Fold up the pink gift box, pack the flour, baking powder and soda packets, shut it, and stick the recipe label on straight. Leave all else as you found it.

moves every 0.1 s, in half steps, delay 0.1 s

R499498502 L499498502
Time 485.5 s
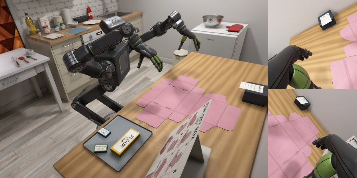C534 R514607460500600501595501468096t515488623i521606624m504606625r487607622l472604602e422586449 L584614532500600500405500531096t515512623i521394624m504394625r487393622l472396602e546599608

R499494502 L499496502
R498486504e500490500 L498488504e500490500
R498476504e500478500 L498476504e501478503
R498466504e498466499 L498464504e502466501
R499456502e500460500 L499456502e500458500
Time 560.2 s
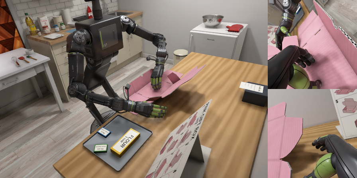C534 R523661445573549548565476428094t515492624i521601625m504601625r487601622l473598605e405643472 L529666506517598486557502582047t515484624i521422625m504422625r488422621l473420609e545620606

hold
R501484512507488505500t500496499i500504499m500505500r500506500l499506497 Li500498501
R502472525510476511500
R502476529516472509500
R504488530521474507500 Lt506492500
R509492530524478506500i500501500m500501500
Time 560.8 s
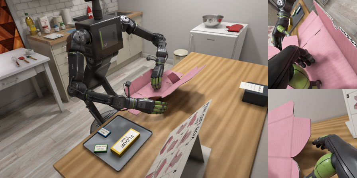C534 R523657450561547564577486437096t515488623i521605624m504606625r487607622l472604603e407639469 L529666506516598486557502582047t514485624i521422625m504422625r488422621l473420609e545620606

R509494528526482505500
R512500527530484502500t501499500 Lt507492500
R512502527530486500500
R515500526528486497500
R514498523521488492500
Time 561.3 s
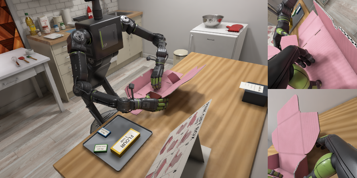C534 R525656459548529583586502449096t514488623i521606624m504606626r487607622l472604602e415639469 L529666506516598486557502582047t515484625i521422626m504422625r488422621l473420609e545620606

R509498515511492494500
Lt507492499
Rt502500500
hold
Rt501507502i500495502m500494500r500494500l500496502
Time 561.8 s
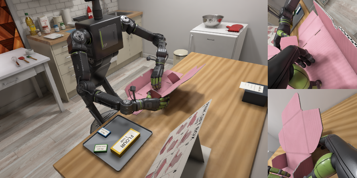C534 R526655462545521587589503454096t515487623i521606624m504606626r487607622l472604602e420640471 L529666506516598486557503582047t515485624i521422626m504422625r488422621l473420609e545620606

R503500497t500514502i500488502m500488500r500488500l501491505 Lt507491500
R505498498t500515502i500489501r500488500
R503496503i500489500m500489500r500488500l500494503
R503496508i500491499m500488500r500488500l500493503 Li500498500
R502498510i500490500m500488500r500488500l500491502
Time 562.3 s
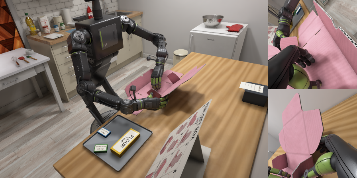C534 R526654462545521587589503454075t515502627i521592626m504592626r487592622l472595607e420640471 L529666506516598486557502582047t515484625i521422626m504422625r488422621l473420609e545620606

R503498512501502498500t500502498i500489500m500488500r500488500l500489502
R501498513t501507499i500488500m500488500r500488500l500488500
R501498513500500500500t501509500i500502500m500488500r500488500l500489500
R501498513t501511500m500487500r500488500l500489500 Lt508491499
R501500513t500511500m500487500r500488500l500488500
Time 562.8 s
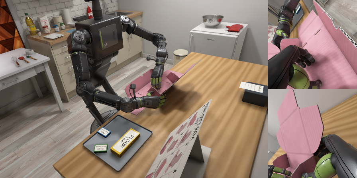C534 R527654466545521587588502453054t514508625i521581626m504573626r487572622l472577609e418641472 L530666506517598486557502582047t515484625i521422625m504422625r488422621l473420609e545620605

R501500513t501511500m500488500r500489500l500488500
R502500514t501512500m500501499r500494500l500490500 Li500499501
R504500515499500497500t501512500r500496500
R504502515t500513500
R503502512500502500500t501504499i500497500m500493499r500509500l500509500
